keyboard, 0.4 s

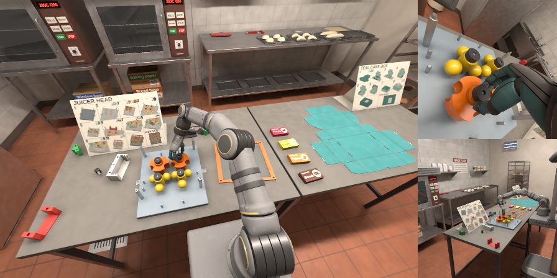R -145 616 465, -1 100 1, -57 0 -82, 31, tips 12 15 104, 18 59 106, 3 59 106. Base. Head -12 47. Camera 713, 0 73 68, 100 0 0

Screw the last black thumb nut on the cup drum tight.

> q2 x21 thumb 1 13 -2 index -1 -7 -2 middle 1 -3 -1
